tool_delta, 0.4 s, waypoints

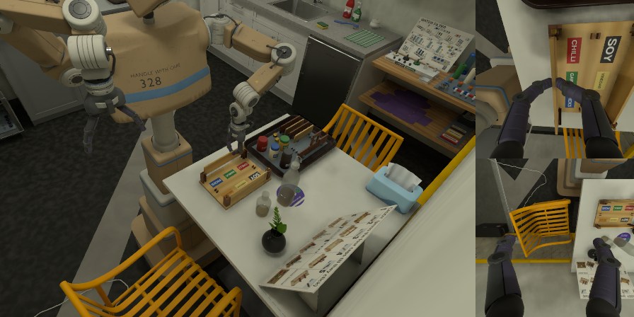R -287 541 582, 1 100 0, 78 0 62, 126, tips 0 -74 146, 0 74 147. L 37 901 912, -8 100 3, 66 8 -75, 0, tips 0 7 145, 0 -9 146. Base. Camera 1947, 5 72 69, 100 -6 0

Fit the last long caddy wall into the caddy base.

R500500500i500500500 L502503531t500476486i500538473 B500500500
